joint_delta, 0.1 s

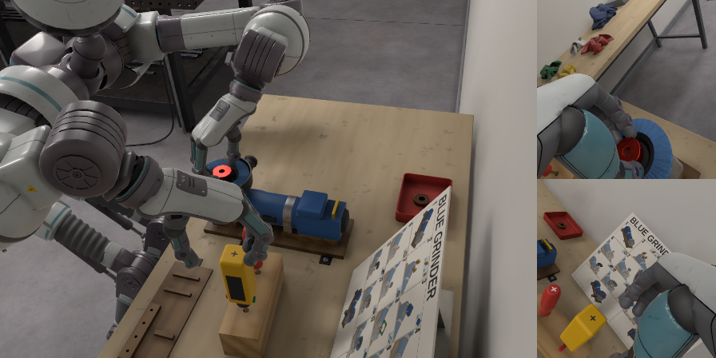R joints 18 103 40 98 108 -72 -3, 675 -523 279, 0 0 -100, 94 34 0, 63, tips 21 16 153, 34 99 155, 10 100 155. L joints 128 16 -75 101 118 -75 -39, 546 -198 152, -1 -1 -100, 58 82 -1, 31, tips 23 -31 153, 34 -82 154, 9 -84 154. Torso joints 275. Base. Camera 908 -953 817, -25 72 -65, 96 25 -9

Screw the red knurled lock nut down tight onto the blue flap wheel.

Rt500500500i500500500m500500500 L488504511498509507492486t499491498i499503499m500503499 B500500500
